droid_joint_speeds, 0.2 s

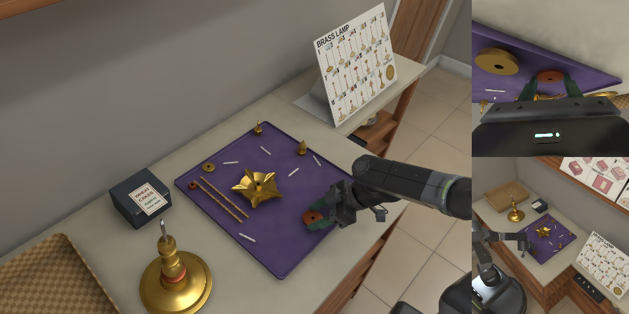R joints 21 13 108 45 41 -79, 451 -87 20, 54 29 -79, -47 88 0, 54. Torso joints 234. Base. Camera 265 489 835, 43 -54 -72, -78 -63 1

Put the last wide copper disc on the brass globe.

[-0.03, -0.12, -0.06, -0.15, 0.11, 0.22, 0.60, 0.000, 0.000, 0.000, 0.00]
